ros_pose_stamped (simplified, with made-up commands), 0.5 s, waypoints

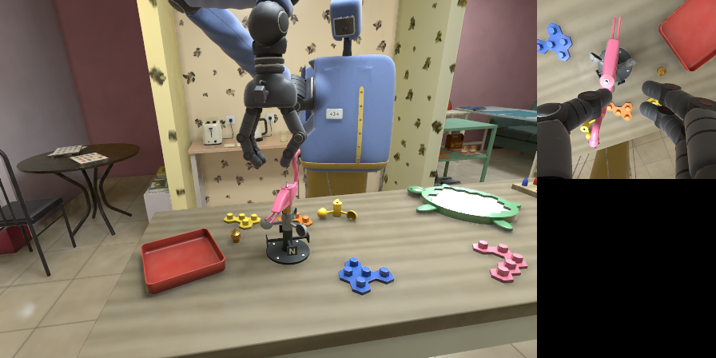R 763 -236 234, 0 0 -100, -18 -98 0, 37, tips 0 -30 176, 15 29 178, -15 29 178. Camera 1355 -153 403, -93 -14 -34, -14 99 -4
pose: {position: {x: 0.7627, y: -0.2359, z: 0.2343}, orientation: {x: 0.996, y: -0.088, z: 0.002, w: 0.001}}
gripper: {position: 0.0367}
thumb: {thumb_x: 0.0000, thumb_y: -0.0302, thumb_z: 0.1760}
index: {index_x: 0.0152, index_y: 0.0289, index_z: 0.1777}
middle: {middle_x: -0.0152, middle_y: 0.0291, middle_z: 0.1779}

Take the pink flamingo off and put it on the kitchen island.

pose: {position: {x: 0.7715, y: -0.2023, z: 0.1972}, orientation: {x: 0.989, y: -0.145, z: 0.001, w: -0.001}}
gripper: {position: 0.0368}
thumb: {thumb_x: 0.0000, thumb_y: -0.0303, thumb_z: 0.1759}
index: {index_x: 0.0152, index_y: 0.0290, index_z: 0.1777}
middle: {middle_x: -0.0152, middle_y: 0.0292, middle_z: 0.1778}
